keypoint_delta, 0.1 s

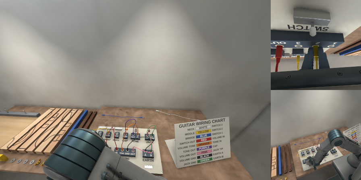R -285 713 336, -14 66 73, -98 1 -20, 10. Base. Camera 770, 0 53 85, 100 0 0

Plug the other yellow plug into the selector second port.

R500500500510500502489500498
